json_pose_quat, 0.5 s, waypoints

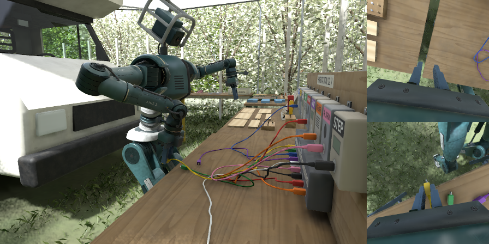R 168 -329 49, -28 8 -96, 24 97 1, 14. L 336 373 231, 20 -1 -98, -1 -100 0, 28. Base. Camera 550 -1180 368, -33 93 -18, 94 34 -2
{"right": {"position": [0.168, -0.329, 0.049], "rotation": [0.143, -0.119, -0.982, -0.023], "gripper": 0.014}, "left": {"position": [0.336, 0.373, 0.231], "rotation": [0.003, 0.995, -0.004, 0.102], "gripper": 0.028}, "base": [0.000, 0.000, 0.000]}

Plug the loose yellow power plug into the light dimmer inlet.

{"right": {"position": [0.230, -0.276, 0.127], "rotation": [0.204, -0.368, -0.903, -0.088], "gripper": 0.000}, "left": {"position": [0.337, 0.374, 0.231]}}
